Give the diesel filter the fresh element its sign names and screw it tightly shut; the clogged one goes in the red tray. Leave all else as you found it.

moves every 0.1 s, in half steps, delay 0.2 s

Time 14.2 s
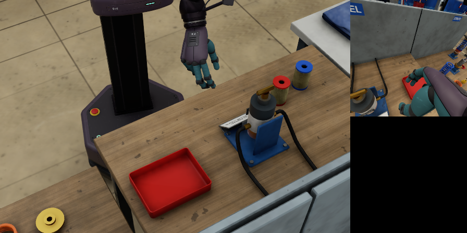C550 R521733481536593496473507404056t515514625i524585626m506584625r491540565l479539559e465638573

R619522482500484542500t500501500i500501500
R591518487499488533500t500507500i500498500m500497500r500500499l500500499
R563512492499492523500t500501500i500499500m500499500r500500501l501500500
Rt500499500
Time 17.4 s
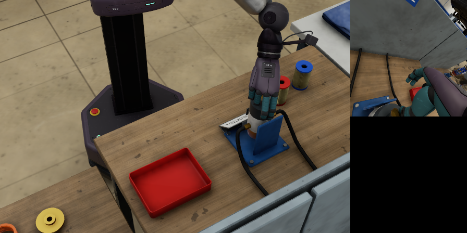C550 R556748467500600500486500401057t512513624i524584626m506584625r490540566l479539560e495669553

R477498558t503495500e484458529
R455498540t501493500
R444498518t498493500
R443498489t496494500
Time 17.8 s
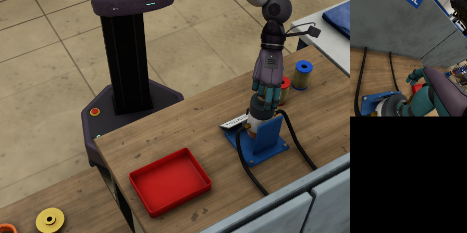C550 R558748475500600500485500401056t520513624i524584626m506584625r490540566l479539560e496666558

R452498468t494496500
R472496451t493499500
R495498445t493503500
R520496452t495506500
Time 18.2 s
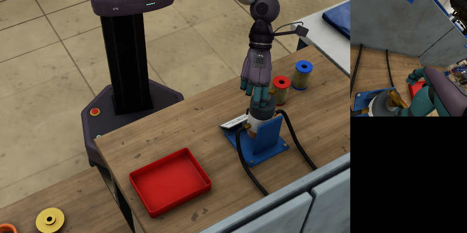C550 R550748474500600500485500401066t518503624i524584626m506584625r490540566l479539560e492661559

R540496467t498508501
R552496490t501509501
R554496513t505508501
R542498539t507506501
